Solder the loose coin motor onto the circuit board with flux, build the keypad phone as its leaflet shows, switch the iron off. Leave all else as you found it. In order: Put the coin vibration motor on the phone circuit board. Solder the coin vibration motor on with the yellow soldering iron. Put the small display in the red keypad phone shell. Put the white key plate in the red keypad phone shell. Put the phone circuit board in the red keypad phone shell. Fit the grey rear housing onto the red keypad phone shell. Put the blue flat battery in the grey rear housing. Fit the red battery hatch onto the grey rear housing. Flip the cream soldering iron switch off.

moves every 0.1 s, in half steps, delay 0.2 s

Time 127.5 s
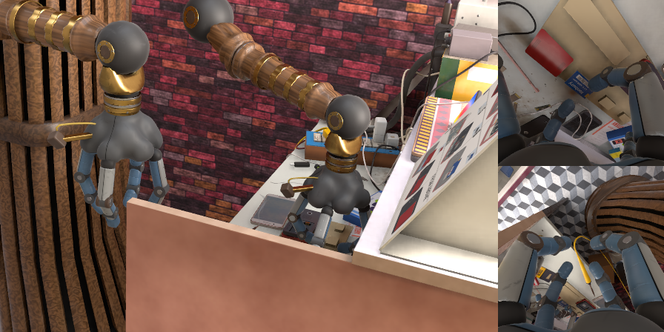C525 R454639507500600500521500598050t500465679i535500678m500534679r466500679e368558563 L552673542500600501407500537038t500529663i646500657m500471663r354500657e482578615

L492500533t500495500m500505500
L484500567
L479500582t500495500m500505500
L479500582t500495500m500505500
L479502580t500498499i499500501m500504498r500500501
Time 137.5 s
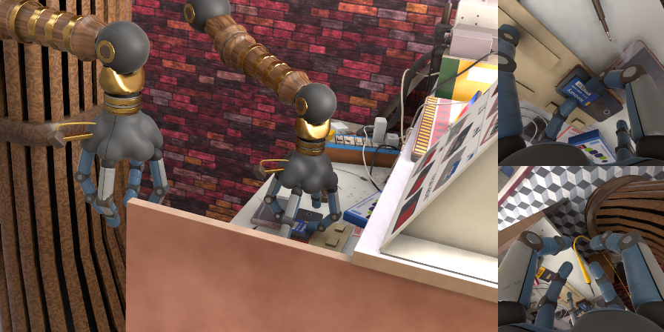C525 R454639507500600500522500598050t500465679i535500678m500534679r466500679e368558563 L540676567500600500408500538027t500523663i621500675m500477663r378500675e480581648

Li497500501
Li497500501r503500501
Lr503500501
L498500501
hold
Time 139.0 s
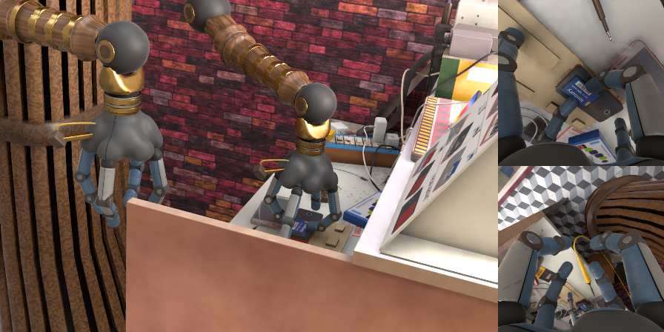C525 R454639507500600500522500598050t500465679i535500678m500534679r466500679e368558563 L540676567500600500408500538027t500524663i617500676m500477663r384500677e480581648

Lt500505500i505500497m500494500r495500497
Lt500508500i514500492m500491500r484500492
Li519500489r483500490
Li522500486r480500487
Lr485500489
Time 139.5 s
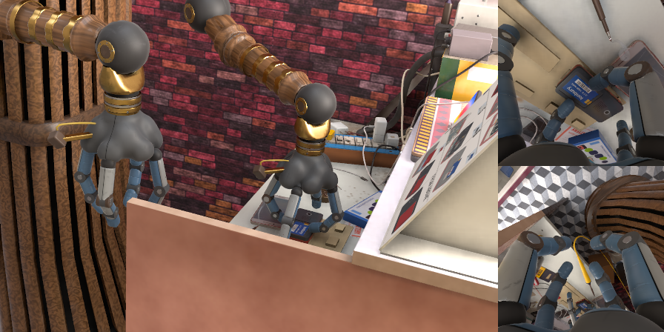C525 R454639507500600500522500598050t500465679i535500678m500534679r466500679e368558563 L540676567500600500408500538043t500531663i625500672m500469663r374500672e480581648

L498496501i509500493
L499490498i505500496r494500495
L500478496
L500468485
L503476454
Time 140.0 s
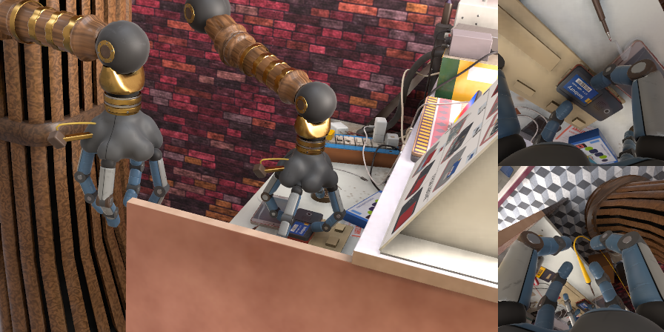C525 R454639507500600500522500598050t500465679i535500678m500534679r466500679e368558563 L540674566500600500408500538048t500534663i645500658m500466663r356500659e480581648

L508490419498500501500
L510498399498502501500
L510498392
L510498392500502500500
L510498399
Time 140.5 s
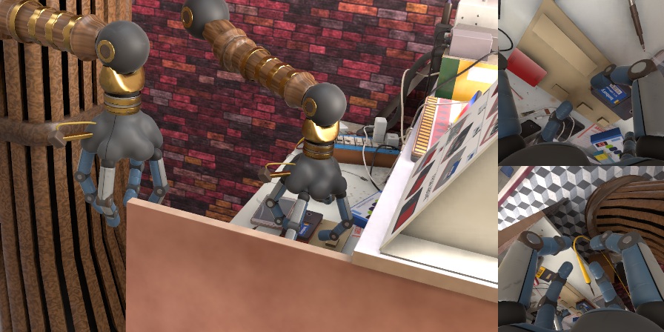C525 R454639507500600500522500598050t500465679i535500678m500534679r466500679e368558563 L542671547499600499408500539048t500534663i646500658m500466663r355500658e480581632

L508504419e505476412
L503510445497502499500e503482438
L500508474
hold
hold
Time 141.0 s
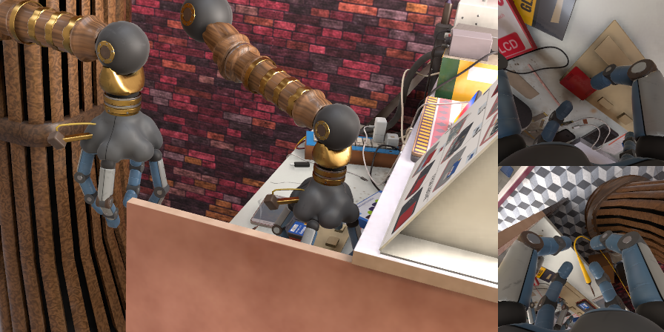C525 R454639507500600500521500598050t500465679i535500678m500534679r466500679e368558563 L544672525498600499409499541048t500534663i646500658m500466663r355500658e482575605

hold
L499516503
L499532503499498498500
L502528504
L500516504500500500500
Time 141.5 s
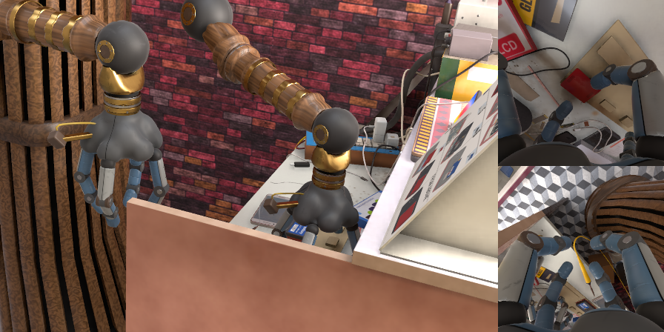C525 R454639507500600500522500598050t500465679i535500678m500534679r466500679e368558563 L544675525499600499409499541048t500534663i646500658m500466663r354500658e482575604

L499506503
hold
L499498503
hold
Lt500498500m500503500
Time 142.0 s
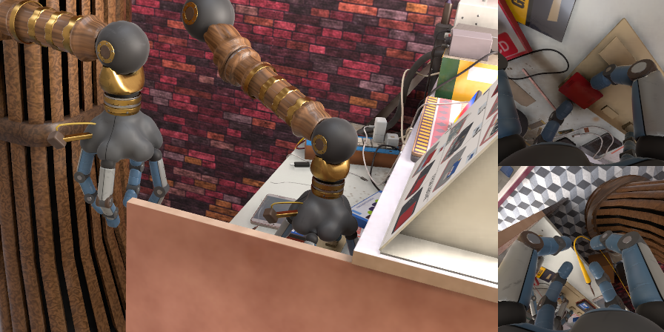C525 R454639507500600500522500598050t500465679i535500678m500534679r466500679e368558563 L544679525499600499408500540048t500534663i646500658m500466663r354500658e483574602

Lt500496500m500505500
hold
Lm500504500
hold
Lt500498500
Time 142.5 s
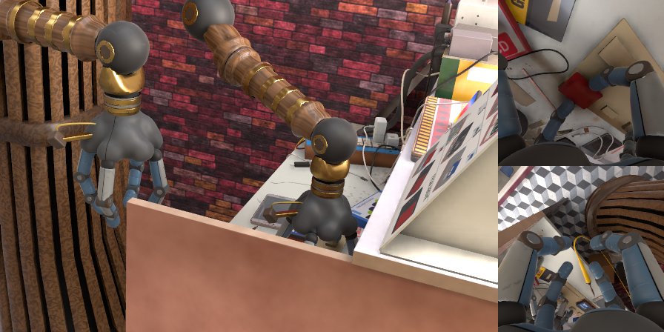C525 R454639507500600500522500598050t500465679i535500678m500534679r466500679e368558563 L544679525499600499408500540040t500530663i646500658m500470663r354500658e483574602

hold
Lt500498499m500501499
Lt500498499
L499492503m500502499
L499482503
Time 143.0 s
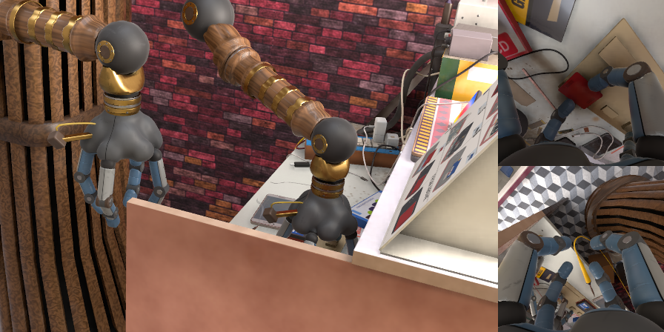C525 R454639507500600500522500598050t500465679i535500678m500534679r466500679e368558563 L544678525499600499408500540038t500529663i646500658m500471663r354500658e483574603

L497464510
L498454520t500498499
L493464552m500502499
L491484584500498500500
L489496600
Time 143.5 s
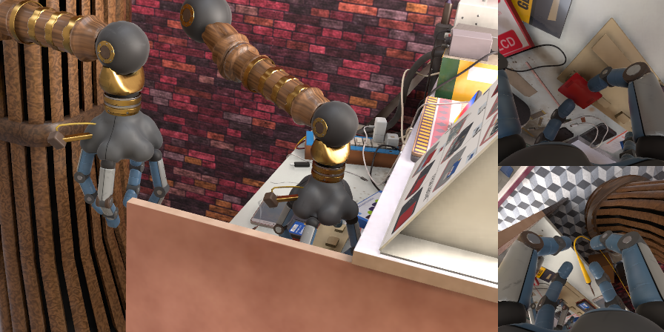C525 R454639507500600500522500598050t500465679i535500678m500534679r466500679e368558563 L544671528500600498408500540036t500528663i646500658m500472663r354500658e481576607

L488500602t500501500
L488500602501498502500t500501501m500499501
L489500600
L490506586
L490508567
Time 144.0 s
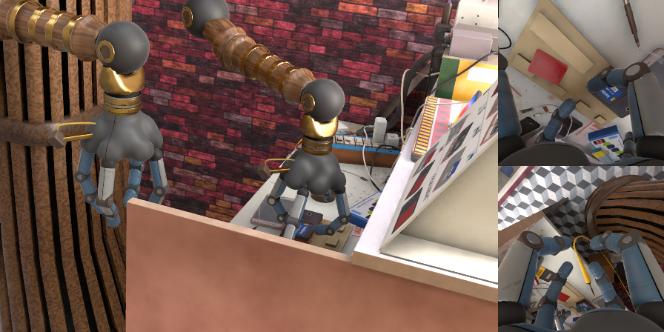C525 R454639507500600500522500598050t500465679i535500678m500534679r466500679e368558563 L541669555500600499408501539035t500527663i646500658m500473663r354500658e480581635

L495506536
L499502513
hold
L498500501500498500500
hold
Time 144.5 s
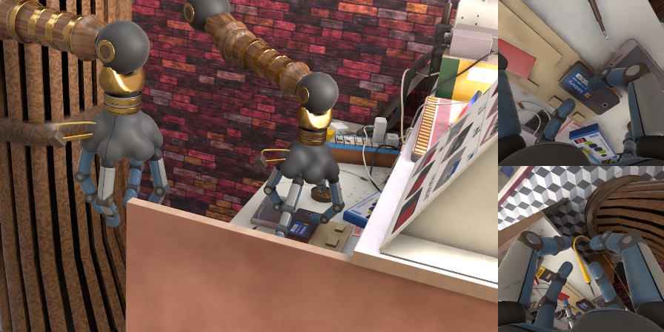C525 R454639507500600500522500598050t500465679i535500678m500534679r466500679e368558563 L540671567499600499408500539035t500527663i646500658m500472663r354500658e480581650

hold
L500498485500524500500t500503500m500498500
L499500466500546500500t500507501m500492502
L499500460500552500500t500510507m500487510
L499500460499552498500t500512512m500486512
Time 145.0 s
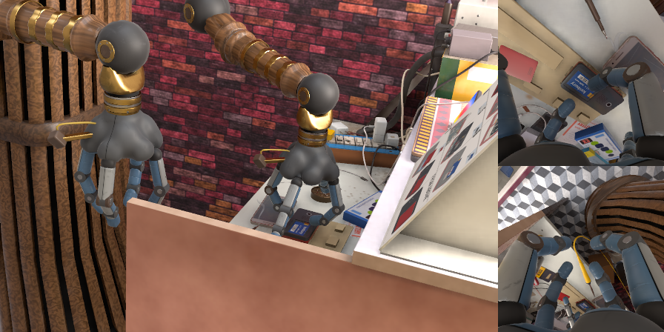C525 R454639507500600500522500598050t500465679i535500678m500534679r466500679e368558563 L540671564499600499413500549038t500529663i646500658m500471663r354500658e480581649

L499500460501552497500
L499500461502552499500m500496504
L499500461500552500500
L499500461499550498500
L499500461499550498500t500502500
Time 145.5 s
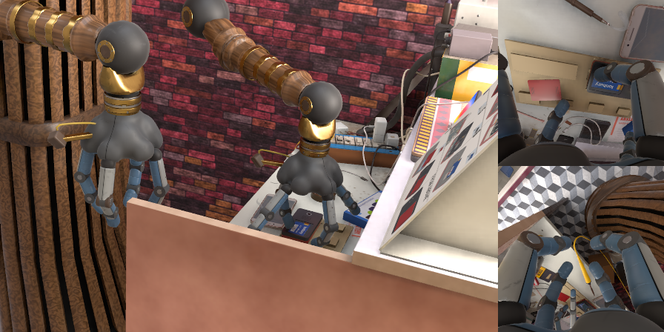C525 R454639507500600500522500598050t500465679i535500678m500534679r466500679e368558563 L540671553499600500448500585066t500542676i646500658m500456676r354500658e480581636

L497500462499552498500
L499498461499552498500
L500500463501552497500e494492455
L497500462501552497500
L496500465500548500500
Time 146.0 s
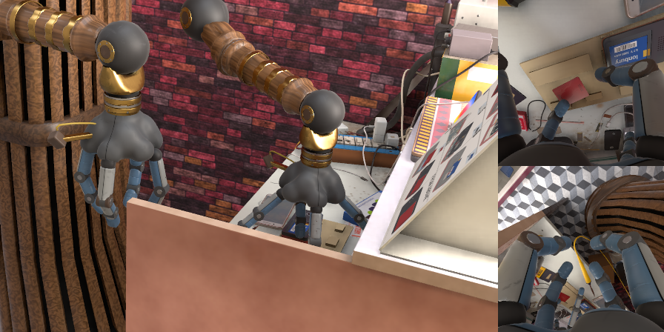C525 R454639507500600500522500598050t500465679i535500678m500534679r466500679e368558563 L540672542500600500496500600068t500544676i646500658m500456676r354500658e480580625

L501498480500528500500
hold
hold
hold
hold
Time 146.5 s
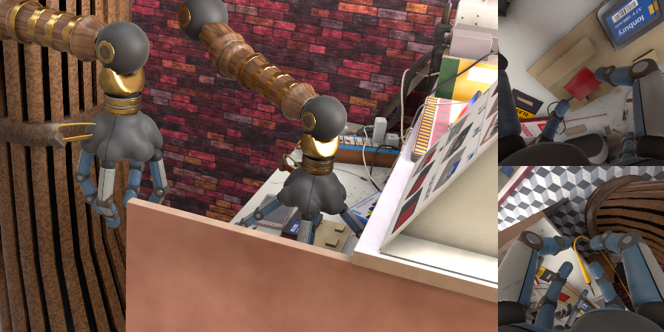C525 R454639507500600500522500598050t500465679i535500678m500534679r466500679e368558563 L540672536500600500524500597068t500544676i646500658m500456676r354500658e479578617

L500512500500506500500t500499499m500501500
L502524499500510500500t500495499i499500501m500507498r501500501
L502520499t500498498i500500499m500502498r499500500
L501512502499502498500t500494498i499500501m500508497r502500502
L500510504t500490496i496500504m500515494r506500505
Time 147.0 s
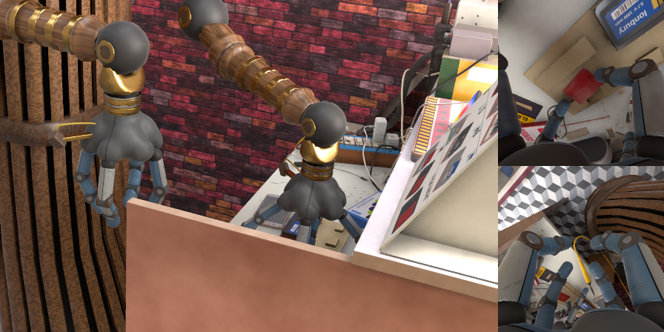C525 R454639507500600500522500598050t500465679i535500678m500534679r466500679e368558563 L540675535500600500528500596062t500541675i646500658m500459675r355500658e480578615

L500510504t500502500i504500496m500498500r500499500
Li503500497m500493501r495500496
L500504504t500508502m500490502r495500496
Lm500493501r497500497
Lt500505501m500494501
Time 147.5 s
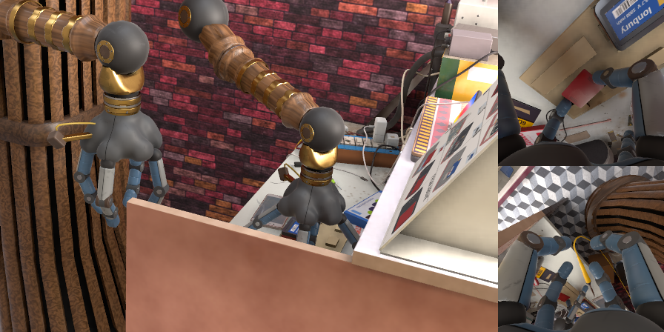C525 R454639507500600500522500598050t500465679i535500678m500534679r466500679e368558563 L541677535500600500528500596058t500539673i645500658m500461673r356500659e480578615

Lt500500498m500501497
Lt500494496i499500501m500506498
L499504503t500485492i494500505m500519493r506500505
Lt500480488i492500506m500528487r507500506
Lt500483489i492500506m500526486r508500506
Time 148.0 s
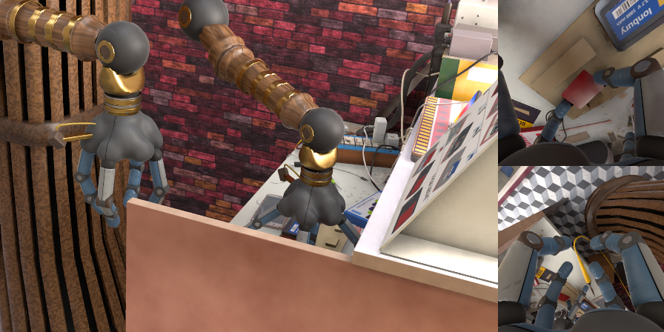C525 R454639507500600500522500598050t500465679i535500678m500534679r466500679e368558563 L541678536500600500528500596057t500537670i645500658m500461671r354500658e480578615

Li492500506m500523487r508500506
Li492500506m500518482r508500506
Lt500504502i492500505m500499497r508500505
Lt500511507i492500505m500491502r508500505
L499496503t500514509i492500505m500488505r508500505
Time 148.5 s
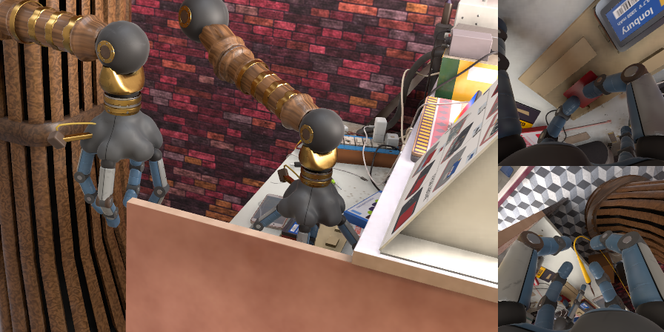C525 R454639507500600500522500598050t500465679i535500678m500534679r466500679e368558563 L540678535500600500528500596013t500517656i633500668m500484659r366500667e480578615

L499490503t500511506i492500505m500490504r508500505
L499484503t500507504i491500504m500492503r509500505
L499478503t500504502i497500502m500494502r504500502
L499474509500502500500t500501500i518500489m500500498r483500489
L499470518500504500500t500501498i521500486m500495499r482500489
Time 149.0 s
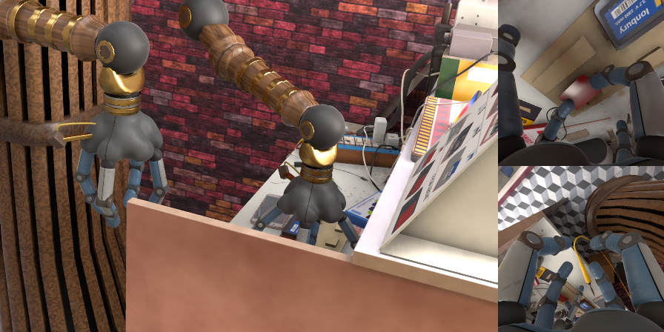C525 R454639507500600500522500598050t500465679i535500678m500534679r466500679e368558563 L541676535500600500528500596043t500533666i620500675m500470665r379500675e480578616

L497480525501504502500t500503501i520500486m500493503r484500489
Lt500503501i512500491m500491505r488500490
L498500505500502500500m500493504
hold
L498498501500500500500
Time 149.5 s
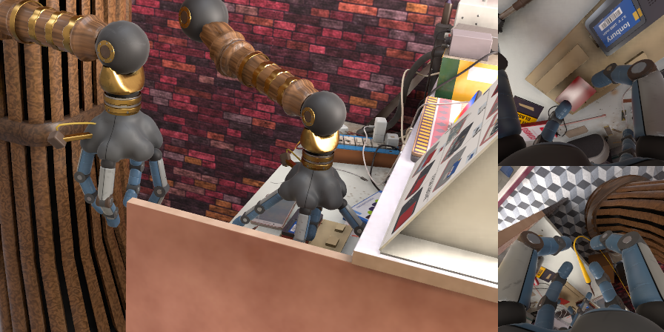C525 R454639507500600500522500598050t500465679i535500678m500534679r466500679e368558563 L540671539500600500530500595055t500536666i645500658m500462668r358500660e480579621

Li502500498m500500501
Lm500501500
L500500500m500502500
L507500491t500501501m500503499
L513502479
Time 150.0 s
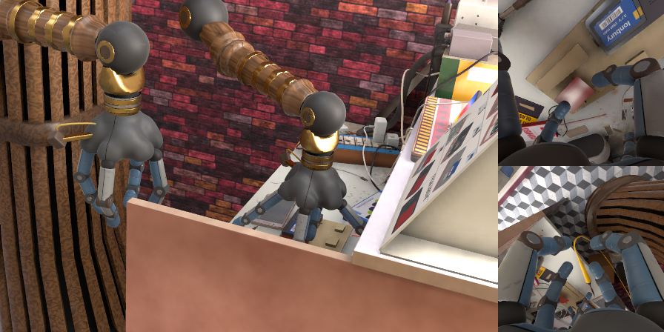C525 R454639507500600500522500598050t500465679i535500678m500534679r466500679e368558563 L540671539500600500531500595057t500536666i644500659m500459669r354500657e480579621

L514502477m500502499
L514502477m500502499
L513504479
L510508483
L505514491
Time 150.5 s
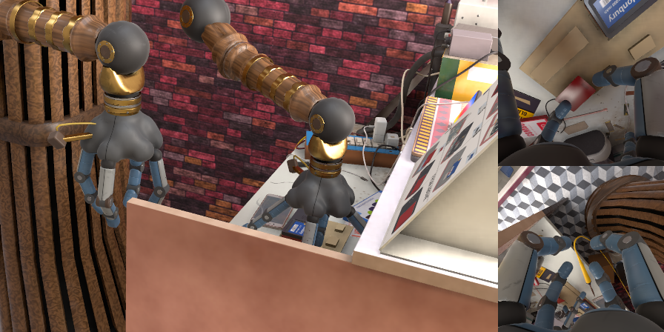C525 R454639507500600500522500598050t500465679i535500678m500534679r466500679e368558563 L544672533500600500531500595055t500537667i644500659m500462668r354500657e481577613

L501516497
L499514503
L499508503
hold
L499502503m499500500
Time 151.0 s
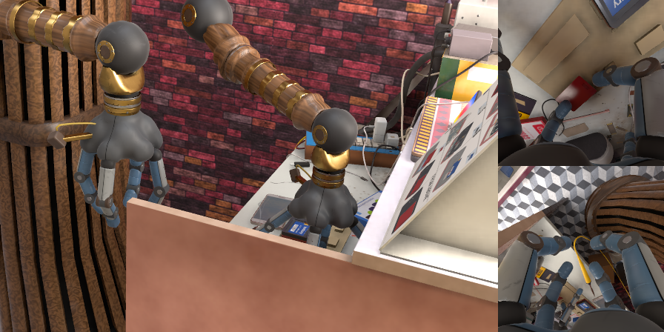C525 R454639507500600500522500598050t500465679i535500678m500534679r466500679e368558563 L545676531500600500531500595054t500537667i644500659m500463667r354500657e482576608

hold
hold
Lm500499501
Lt500501501m500498503
L499496503t500507509m500491511
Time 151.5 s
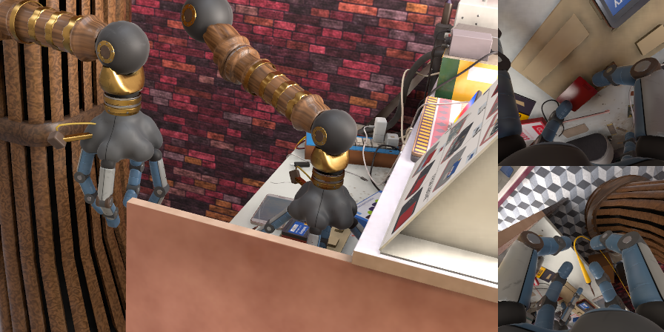C525 R454639507500600500522500598050t500465679i535500678m500534679r466500679e368558563 L545676531500600500531500595054t500537667i644500659m499464666r354500657e482576608

L499496503t500508511m500486515
L499496503m501485515
L499498503m501482512
L499502503m500480510
L500504504m500477508
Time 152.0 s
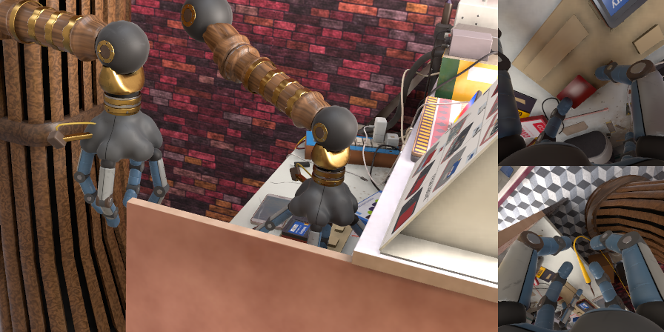C525 R454639507500600500521500598050t500465679i535500678m500534679r466500679e368558563 L545675531500600500531500595061t500545678i644500659m500464676r354500657e482576609

L497504503m500475507
L497504503m500474506
L498504501m500473505
Lm500473505
Lm500474504
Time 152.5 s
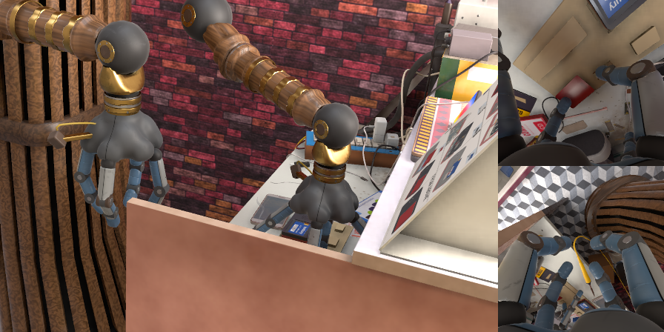C525 R454639507500600500521500598050t500465679i535500678m500534679r466500679e368558563 L546674532500600500531500595067t500546679i644500659m500459680r354500657e482576610

hold
hold
Lm500488501
L499498503m500513497
Lm500519496
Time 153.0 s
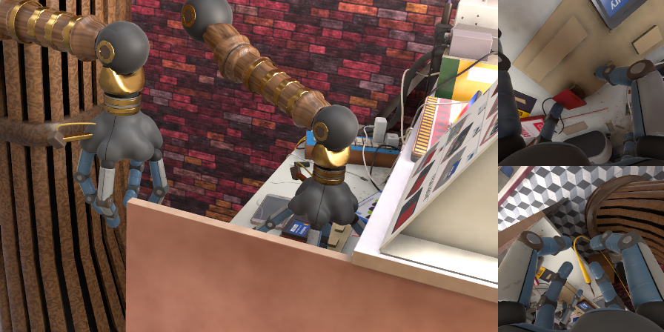C525 R454639507500600500522500598050t500465679i535500678m500534679r466500679e368558563 L545675531500600500531500595092t500546679i644500659m500434684r354500657e482576609

Lm500517496
Lm500512497
Lm500511497
Lm500511497
Lm500511498
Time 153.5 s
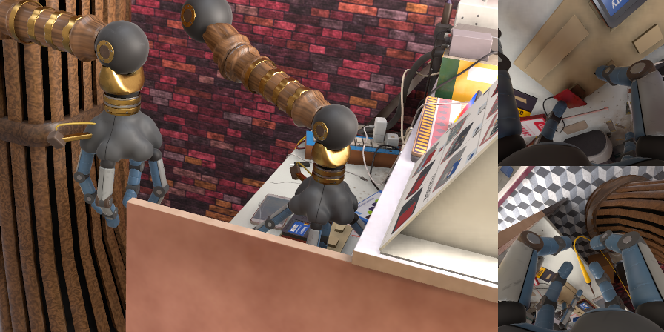C525 R454639507500600500522500598050t500465679i535500678m500534679r466500679e368558563 L545674531500600500531500595078t500546679i644500659m500448680r354500657e482576609

Lm500510498
Lm500510498
hold
L500500506m500509498
L501496508
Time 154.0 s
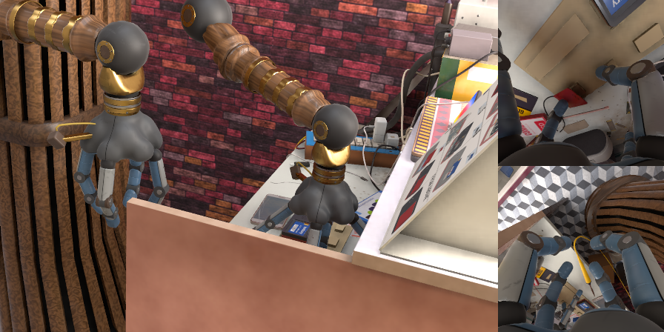C525 R454639507500600500522500598050t500465679i535500678m500534679r466500679e368558563 L545674531500600499531501595073t500546679i644500659m500453679r354500657e482576609

L501494508m499508498
L500492504m500501500
L498488501m500495501
L498486501m500494501
L498484501m500495501
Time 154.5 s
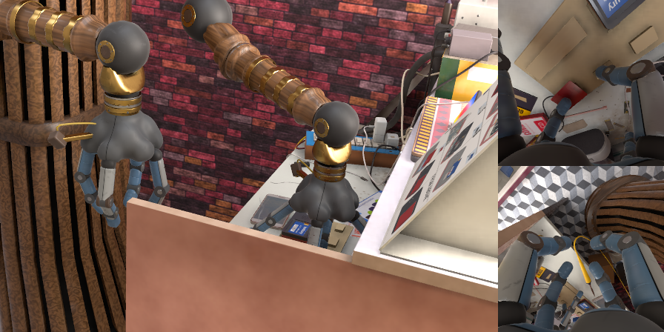C525 R455639507500600500521500598050t500465679i535500678m500534679r466500679e368558563 L546673532500600500531500595066t500546679i644500659m500460677r354500657e482576610

L499480503
L499486503
hold
hold
L498498496500474500500t500498497i502500498m500502497
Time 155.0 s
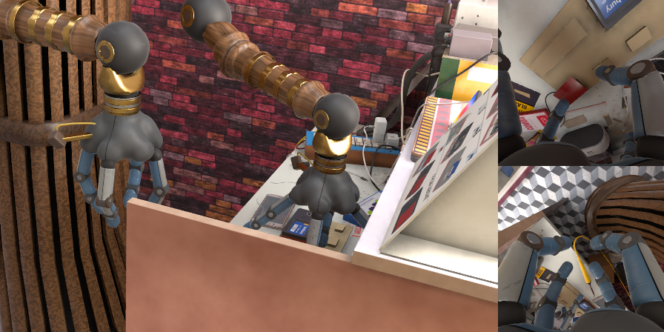C525 R454639507500600500522500598050t500465679i535500678m500534679r466500679e368558563 L545669532500600500531500595071t500546679i644500659m500455678r354500657e481577611

L497498493500450500500t500493491m500508490
L497498493498442501500t500489487m500511485
L497498493498440501500t500490492i502500498m500504499r500500501e492496486
L497500493500440500500t500489494i499500500m500515493r503500503
L495500493500442500500t500501500i503500497m500502496r500500501
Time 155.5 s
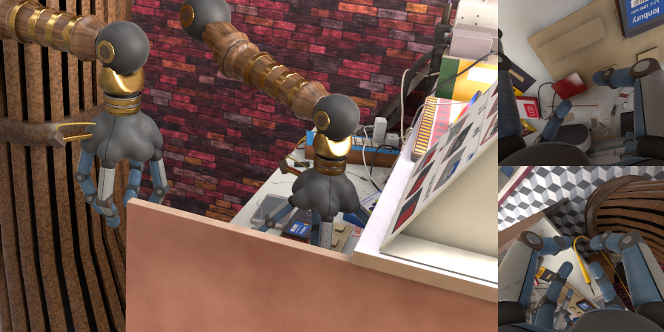C525 R454639507500600500522500598050t500465679i535500678m500534679r466500679e368558563 L545669530500600500495500600052t500536668i643500660m500464667r354500657e481576609

L497500493500442500500t500502498m500500495
L496500491498442501500t500503497i503500497m500495498
L496502491498442501500t500500497i503500497
L497506493500442500500t500500499m500499499
L496508491500442500500i506500494e491492478
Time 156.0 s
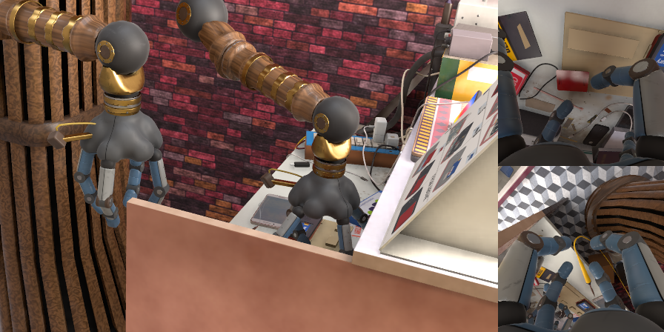C525 R454639507500600500522500598050t500465679i535500678m500534679r466500679e368558563 L544669527500600499441500581047t500534663i640500663m500467663r355500658e479575605

L495508489498442501500
L495508487498442501500
L495510489500446500500
L498504494500468500500
L498500501
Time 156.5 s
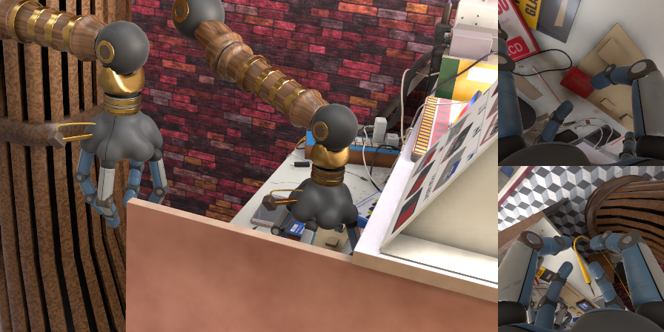C525 R454639507500600500522500598050t500465679i535500678m500534679r466500679e368558563 L543672523499600499407500537048t500534663i640500663m500466663r355500658e478573600

hold
hold
L499516503
L500530504
L500526504
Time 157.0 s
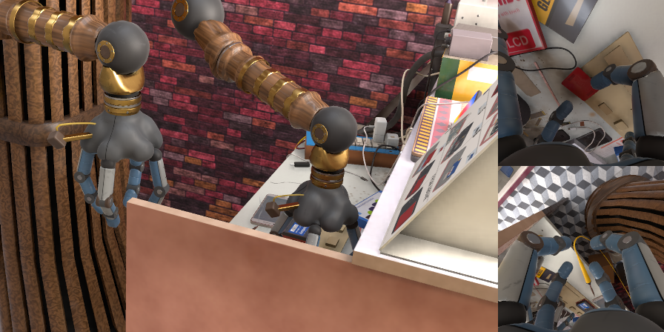C525 R454639507500600500522500598050t500465679i535500678m500534679r466500679e368558563 L543673523499600499404500528048t500534663i640500663m500466663r355500658e477573599

L501516502
L499508503
hold
hold
L499498503500498500500
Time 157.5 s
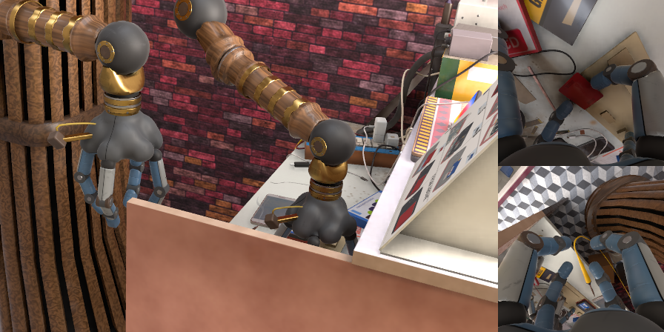C525 R454639507500600500522500598050t500465679i535500678m500534679r466500679e368558563 L543679523499600499404500529048t500534663i640500663m500466663r355500658e479572597

hold
hold
Lt500498500m500503500
Lt500496500m500505500
Lt500496500m500505500
